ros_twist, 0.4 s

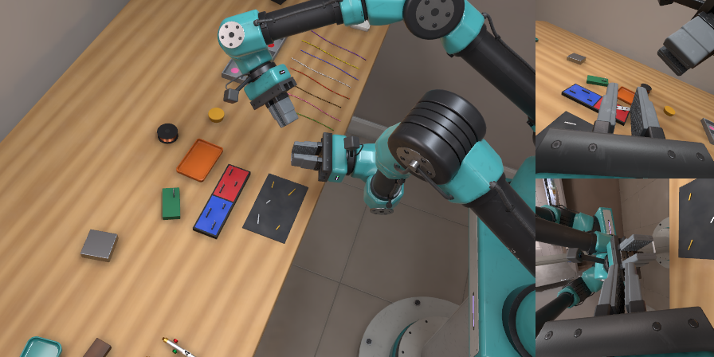R 636 -99 224, -66 54 -52, 61 -2 -79, 6. L 598 -62 161, 98 17 7, 16 -98 14, 20. Camera 565 677 1079, 7 -58 -81, -97 -21 6

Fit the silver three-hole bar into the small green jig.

right_twist: {linear: {x: -0.044, y: -0.144, z: 0.124}, angular: {x: 0.00, y: 0.01, z: 0.00}}
right_gripper: {position: 0.008}
left_twist: {linear: {x: 0.145, y: 0.041, z: -0.030}, angular: {x: 0.08, y: 0.42, z: 0.21}}
left_gripper: {position: 0.016}
